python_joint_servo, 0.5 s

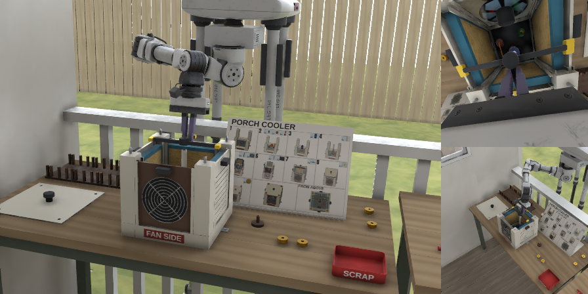R joints 48 106 -89 100 -82 82 52, 787 26 255, 17 0 -99, -1 -100 0, 9. Torso joints 657. Base. Camera 2147 493 658, -93 -25 -29, -27 96 3
arm.servo_j([0.840, 1.847, -1.554, 1.738, -1.431, 1.434, 0.912])
arm.gripper.move(0.009)
torso.move(0.657)
base.move(0.000, 0.000, 0.000)

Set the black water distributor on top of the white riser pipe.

arm.servo_j([0.839, 1.834, -1.570, 1.747, -1.448, 1.419, 0.922])
arm.gripper.move(0.000)
